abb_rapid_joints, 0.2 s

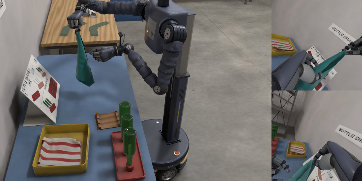R joints 77 44 -56 104 84 -56 15, 569 -69 474, 12 41 -91, 68 63 38, 0, tips 14 37 126, 17 51 126, 7 45 63, -10 43 56, -22 41 51. L joints 12 9 -52 127 136 68 -51, 494 -28 354, 71 -68 -18, -69 -72 -3, 11, tips 15 -29 124, 15 -65 125, 6 -44 74, -10 -40 66, -22 -39 60. Torso joints 820. Base. Camera 781 1496 1163, -29 -76 -58, -94 34 2
T_ROB_R: MoveAbsJ [76.7,44.4,-56.1,104.4,84.1,-55.7,15.2], vmax, fine, tool0;
T_ROB_R: g_MoveTo 0.0;
T_ROB_R: Set_thumb [13.8,37.4,125.6];
T_ROB_R: Set_index [16.6,51.2,125.5];
T_ROB_R: Set_middle [6.6,44.8,62.8];
T_ROB_R: Set_ring [-10.0,42.7,56.0];
T_ROB_R: Set_little [-21.7,41.4,50.9];
T_ROB_L: MoveAbsJ [12.2,8.7,-51.6,126.7,136.2,67.6,-51.4], vmax, fine, tool0;
T_ROB_L: g_MoveTo 10.7;
T_ROB_L: Set_thumb [14.8,-28.6,124.4];
T_ROB_L: Set_index [15.3,-64.9,125.1];
T_ROB_L: Set_middle [6.3,-43.8,74.1];
T_ROB_L: Set_ring [-10.1,-40.5,66.3];
T_ROB_L: Set_little [-21.7,-39.4,59.7];
Set_torso [820.5];
Set_base [0.0,0.0,0.0];

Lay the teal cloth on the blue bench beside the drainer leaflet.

T_ROB_R: MoveAbsJ [76.7,44.3,-56.2,104.5,84.1,-55.7,15.3], vmax, fine, tool0;
T_ROB_R: Set_thumb [18.2,68.1,112.4];
T_ROB_R: Set_index [22.3,24.4,112.4];
T_ROB_R: Set_middle [6.6,44.3,63.1];
T_ROB_R: Set_ring [-10.1,42.4,56.0];
T_ROB_R: Set_little [-21.3,41.2,51.0];
T_ROB_L: MoveAbsJ [12.3,6.3,-51.8,126.1,134.9,70.0,-50.8], vmax, fine, tool0;
T_ROB_L: g_MoveTo 11.0;
T_ROB_L: Set_thumb [14.7,-28.5,124.4];
T_ROB_L: Set_index [15.0,-65.5,125.2];
T_ROB_L: Set_middle [6.3,-43.6,74.0];
T_ROB_L: Set_ring [-10.2,-40.5,66.4];
T_ROB_L: Set_little [-20.9,-38.9,59.1];
